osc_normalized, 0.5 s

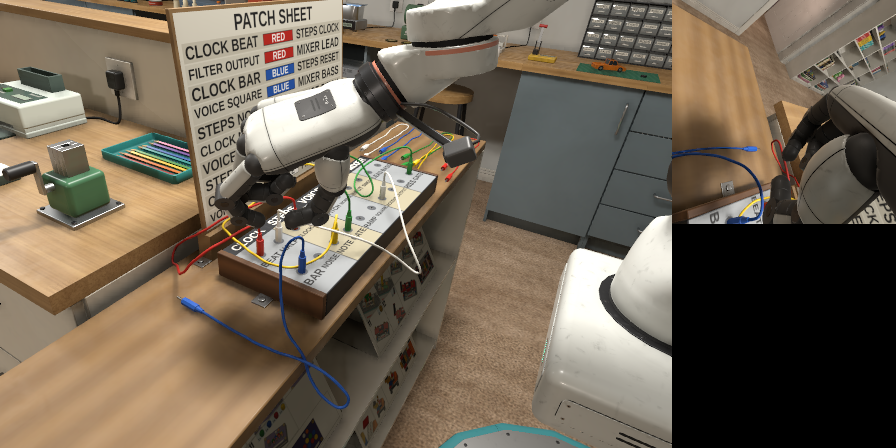R 524 195 129, 32 -9 -94, 66 74 15, 9, tips 24 45 154, 25 89 156, 9 62 106, -14 57 94, -30 55 85. Base. Camera 234 579 421, 40 -76 -51, -87 -50 6

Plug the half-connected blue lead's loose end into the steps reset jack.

[0.051, 0.070, -0.051, 0.175, 0.139, -0.520, 0.86, 0.000, 0.000, 0.000, 0.000, 0.000, 0.000, 0.000, 0.000, 0.000, 0.000, 0.000, 0.000, 0.000, 0.000, 0.000, 0.000, 0.000, 0.000]
